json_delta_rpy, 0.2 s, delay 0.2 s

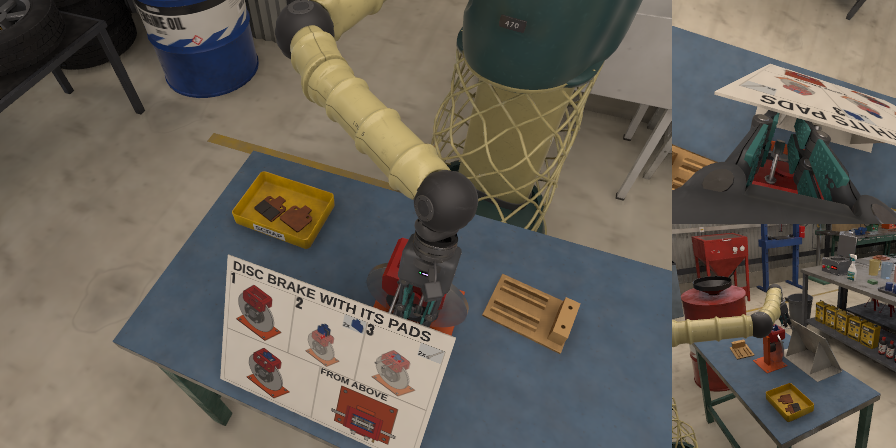R 896 149 240, 33 6 -94, 19 -98 0, 23. Base. Camera 1232 272 976, -46 -38 -80, -57 82 -6

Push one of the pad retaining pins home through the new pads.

{"arm": {"grip": 0.00}}
